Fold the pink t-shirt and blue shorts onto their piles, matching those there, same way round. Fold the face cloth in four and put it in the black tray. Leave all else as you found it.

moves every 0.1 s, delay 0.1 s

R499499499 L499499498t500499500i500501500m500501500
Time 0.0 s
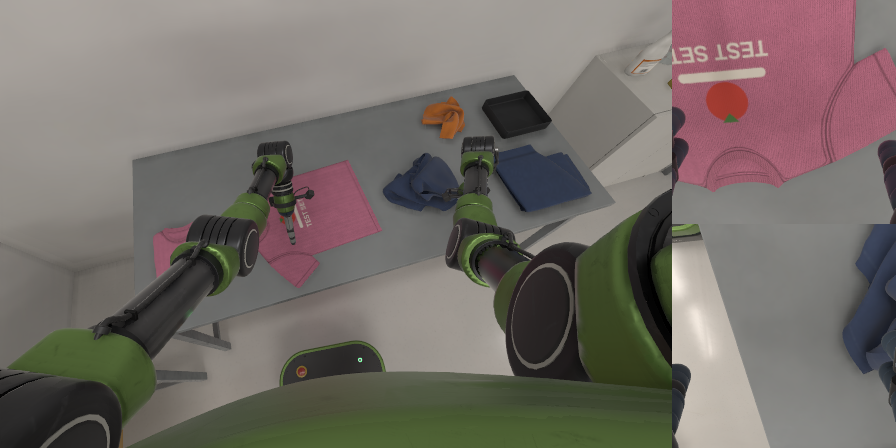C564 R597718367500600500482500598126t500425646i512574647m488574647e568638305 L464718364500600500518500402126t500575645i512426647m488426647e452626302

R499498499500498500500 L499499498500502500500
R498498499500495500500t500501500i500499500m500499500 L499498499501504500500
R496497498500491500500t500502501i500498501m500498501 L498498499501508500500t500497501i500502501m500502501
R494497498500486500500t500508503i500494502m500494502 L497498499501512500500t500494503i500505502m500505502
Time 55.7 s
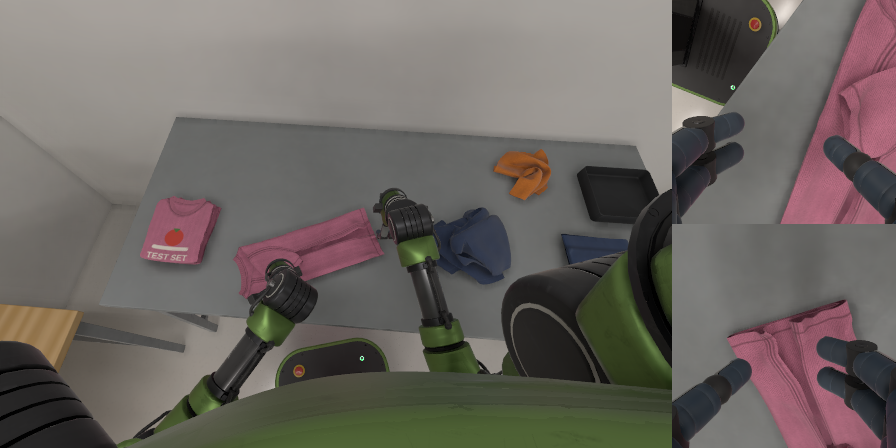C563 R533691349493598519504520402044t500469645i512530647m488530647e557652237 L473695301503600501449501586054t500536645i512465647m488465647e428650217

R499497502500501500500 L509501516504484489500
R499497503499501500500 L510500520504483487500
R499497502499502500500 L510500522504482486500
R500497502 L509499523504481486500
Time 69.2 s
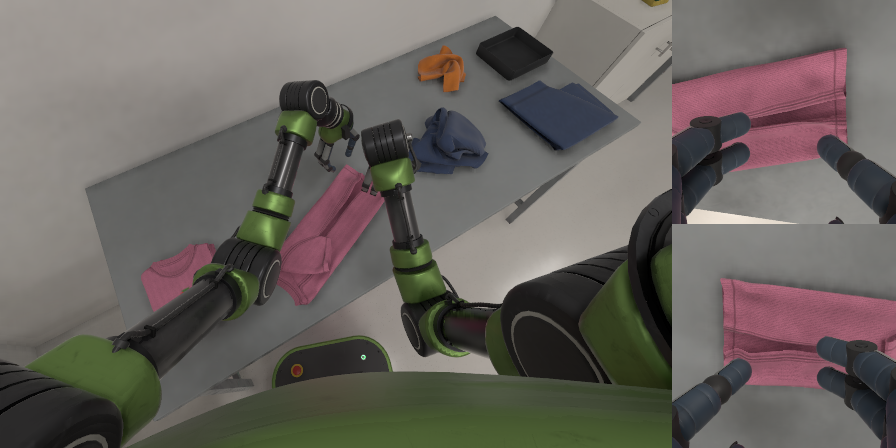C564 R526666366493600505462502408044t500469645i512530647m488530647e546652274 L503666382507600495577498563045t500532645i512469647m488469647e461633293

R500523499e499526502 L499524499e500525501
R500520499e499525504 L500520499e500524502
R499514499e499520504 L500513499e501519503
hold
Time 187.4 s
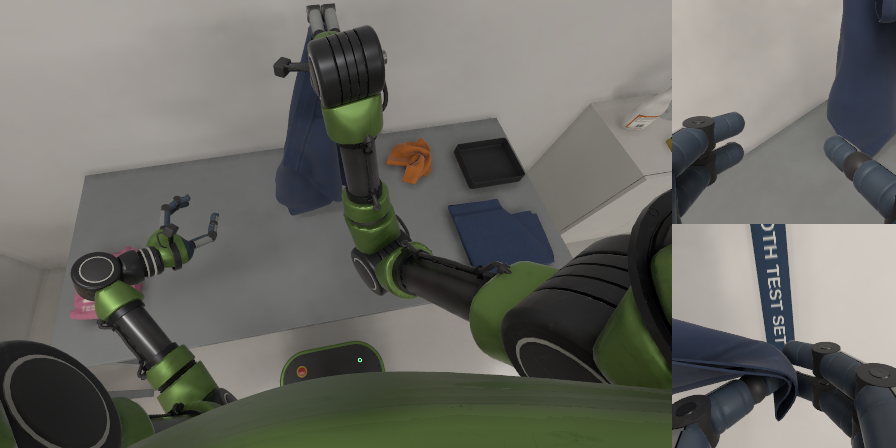C564 R494581386483505598500400505000t500495641i512508645m488507644e524638300 L421660340524526593585541466054t500536645i512465646m488465646e450653231

hold
hold
hold
hold
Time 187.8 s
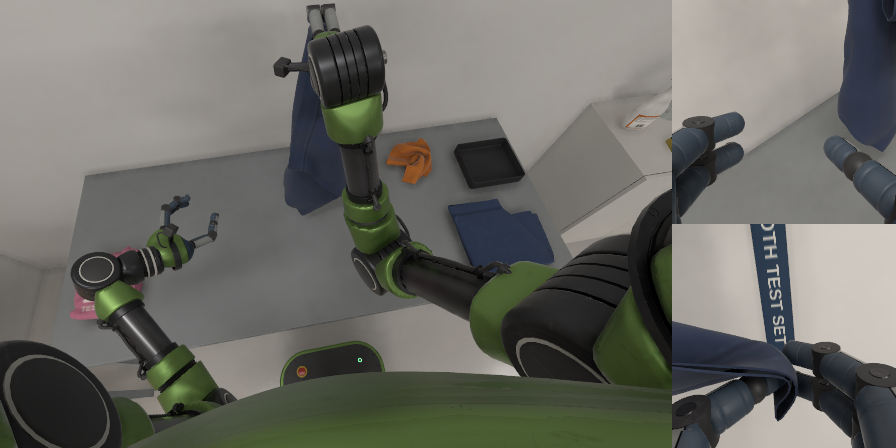C564 R494581386483505598500400505000t500495641i512508645m488507644e524638300 L421660340524526593585541466054t500536645i512465646m488465646e450653231

hold
hold
hold
hold
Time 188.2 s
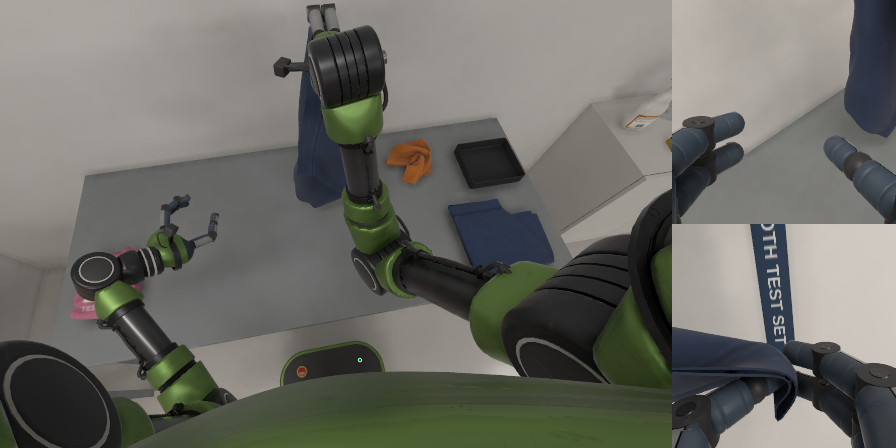C564 R494581386483505598500400505000t500495641i512508645m488507644e524638300 L421660340524526593585541466054t500536645i512465646m488465646e450653231

hold
hold
hold
hold
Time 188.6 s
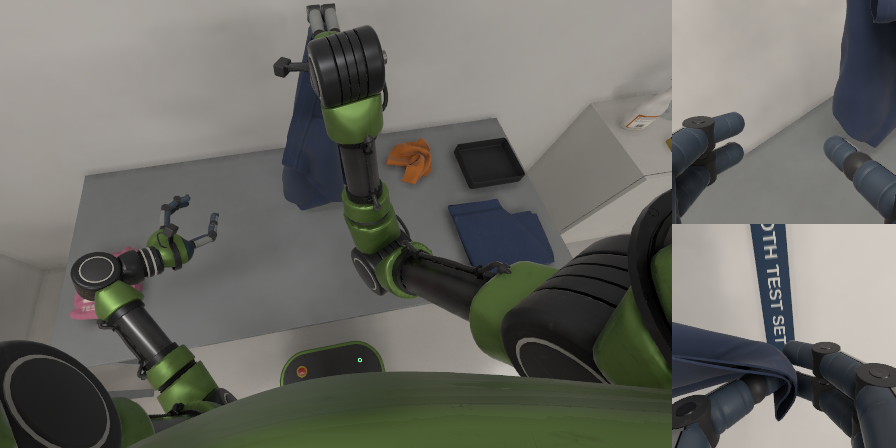C564 R494581386483505598500400505000t500495641i512508645m488507644e524638300 L421660340524526593585541466054t500536645i512465646m488465646e450653231

hold
hold
hold
hold
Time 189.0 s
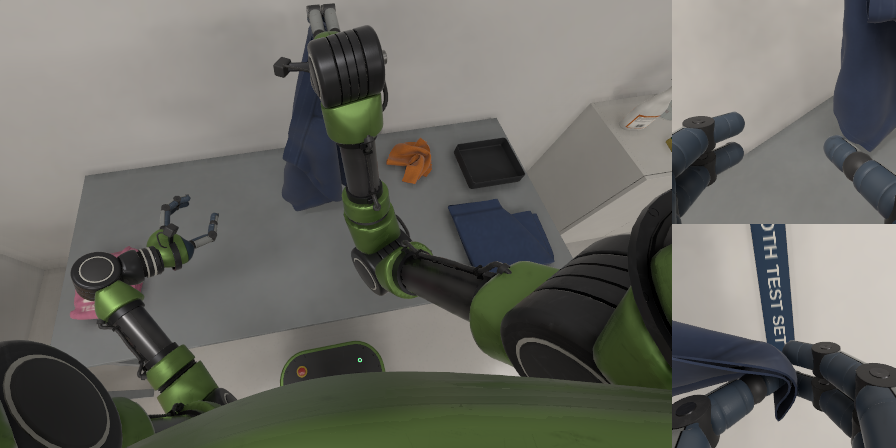C564 R494581386483505598500400505000t500495641i512508645m488507644e524638300 L421660340524526593585541466054t500536645i512465646m488465646e450653231

hold
hold
hold
hold
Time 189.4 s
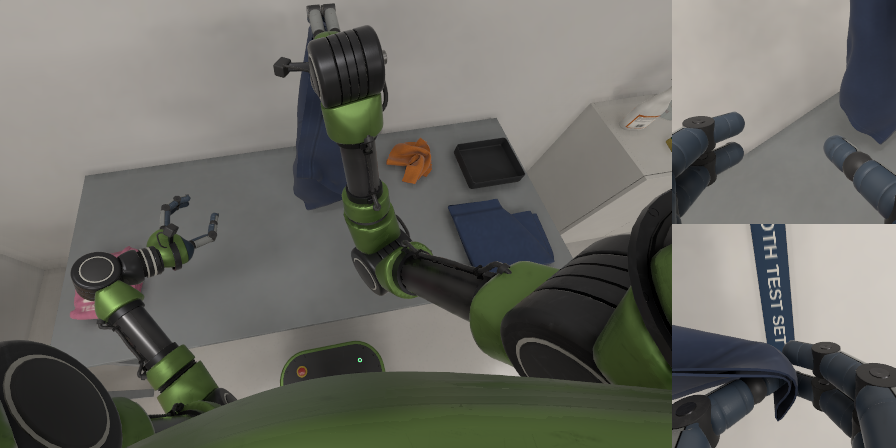C564 R494581386483505598500400505000t500495641i512508645m488507644e524638300 L421660340524526593585541466054t500536645i512465646m488465646e450653231

hold
hold
hold
hold
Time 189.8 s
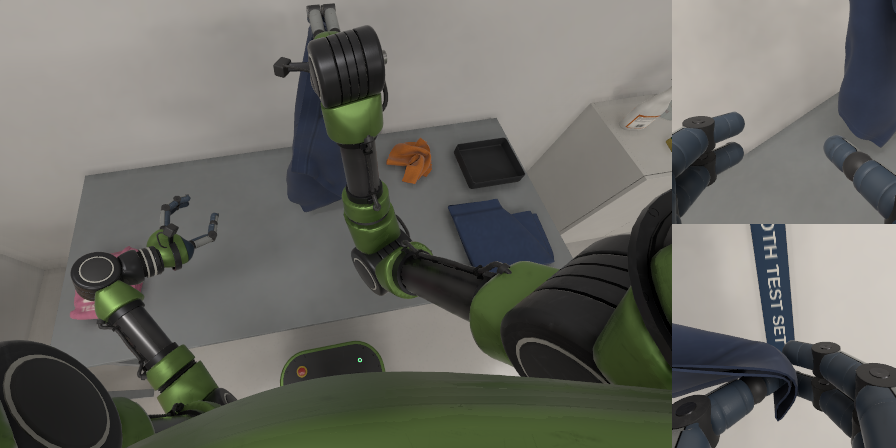C564 R494581386483505598500400505000t500495641i512508645m488507644e524638300 L421660340524526593585541466054t500536645i512465646m488465646e450653231

hold
hold
hold
hold
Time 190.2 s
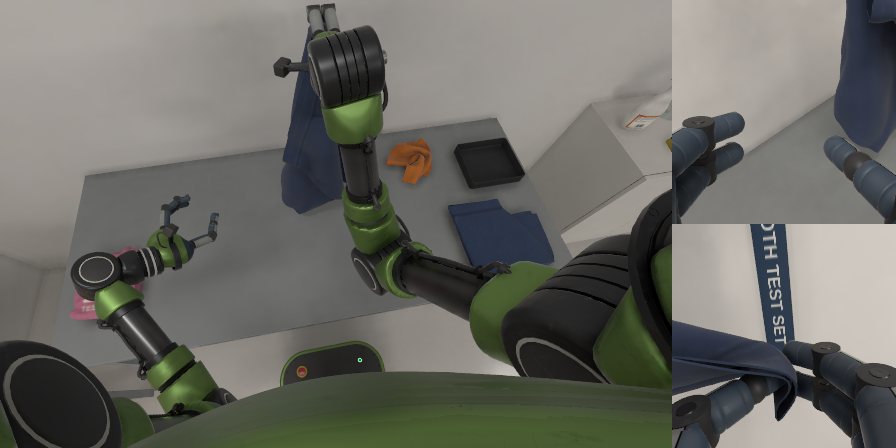C564 R494581386483505598500400505000t500495641i512508645m488507644e524638300 L421660340524526593585541466054t500536645i512465646m488465646e450653231

hold
hold
hold
hold
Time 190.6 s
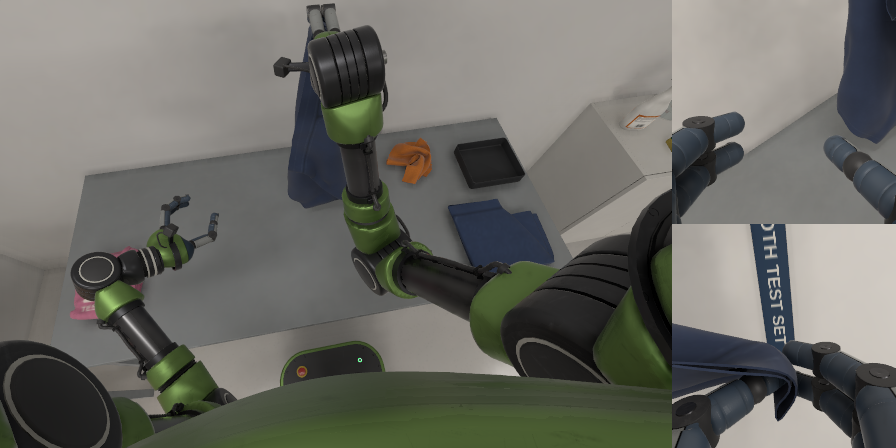C564 R494581386483505598500400505000t500495641i512508645m488507644e524638300 L421660340524526593585541466054t500536645i512465646m488465646e450653231

hold
hold
hold
hold
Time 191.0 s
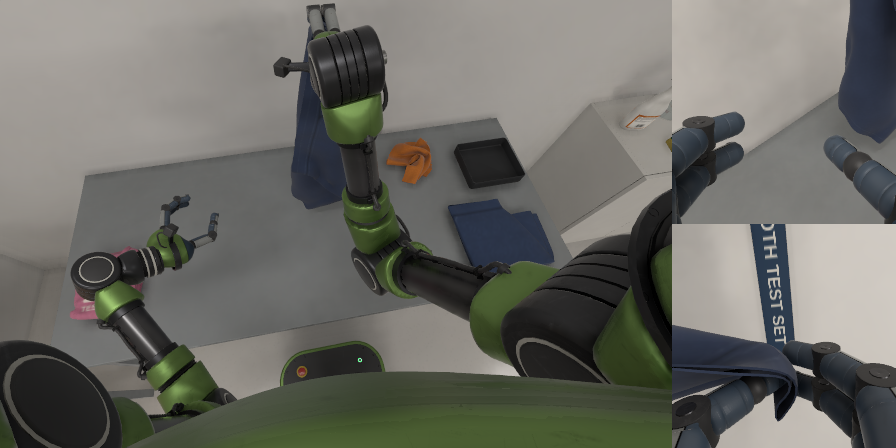C564 R494581386483505598500400505000t500495641i512508645m488507644e524638300 L421660340524526593585541466054t500536645i512465646m488465646e450653231

hold
hold
hold
hold
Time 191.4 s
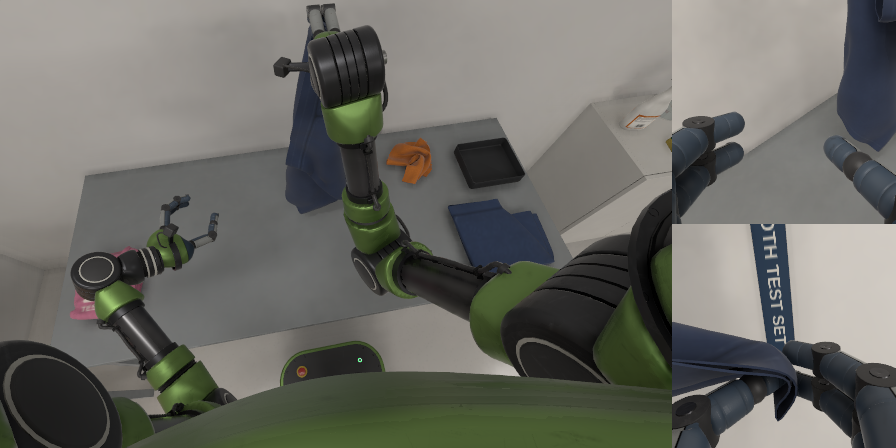C564 R494581386483505598500400505000t500495641i512508645m488507644e524638300 L421660340524526593585541466054t500536645i512465646m488465646e450653231

hold
hold
hold
hold
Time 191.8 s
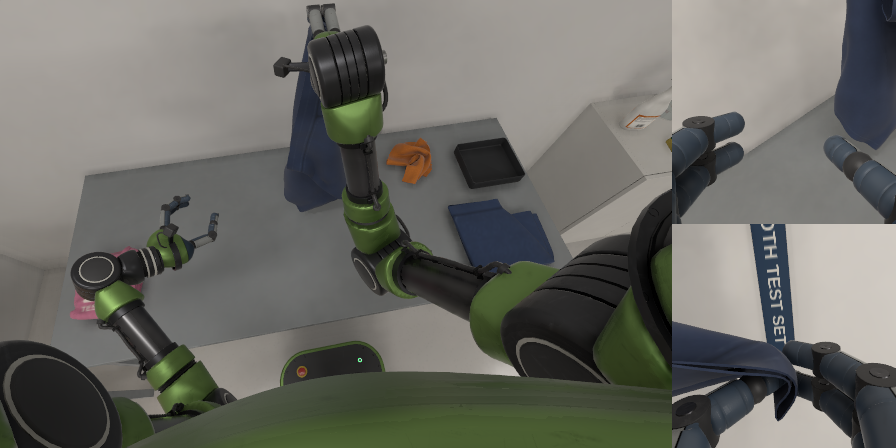C564 R494581386483505598500400505000t500495641i512508645m488507644e524638300 L421660340524526593585541466054t500536645i512465646m488465646e450653231

hold
hold
hold
hold
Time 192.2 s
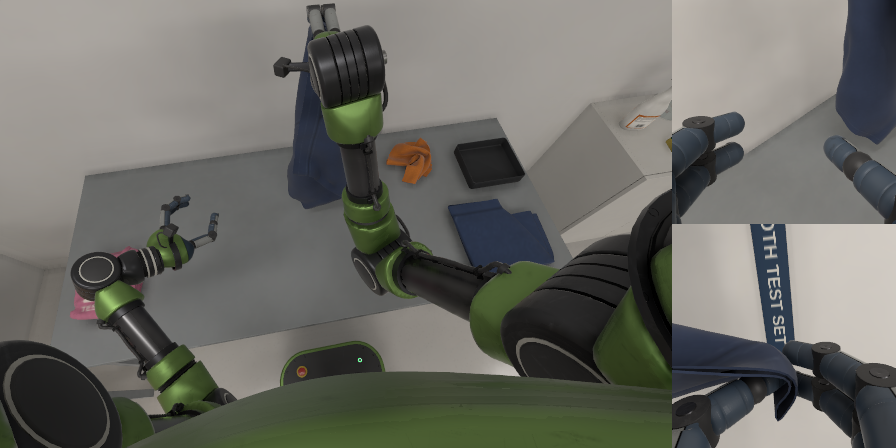C564 R494581386483505598500400505000t500495641i512508645m488507644e524638300 L421660340524526593585541466054t500536645i512465646m488465646e450653231

hold
hold
hold
hold
